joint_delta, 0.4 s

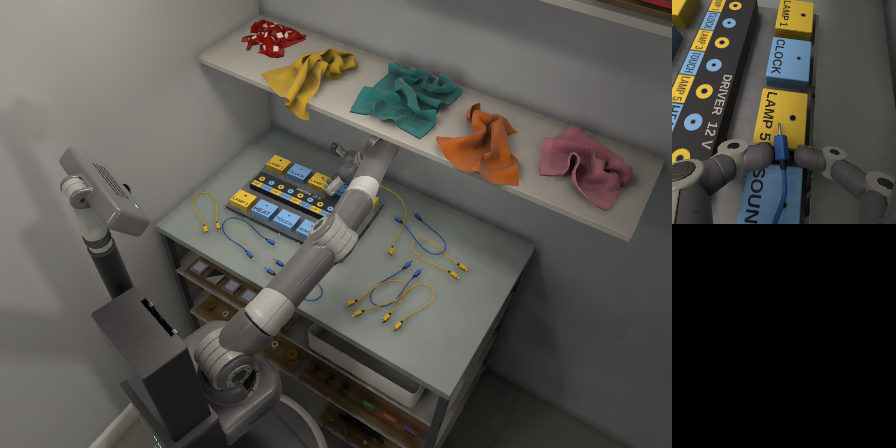R joints 5 62 48 48 -32 94 -26, 717 326 44, -20 58 -79, 94 34 2, 19, tips 0 -22 158, 30 125 156, 0 20 160, -30 125 157. Torso joints 532. Base. Camera -233 -691 1381, 46 48 -74, 73 -69 0

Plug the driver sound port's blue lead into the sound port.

R510493505522512472517490t500505500i500500500m500495500r500500499 B500500500
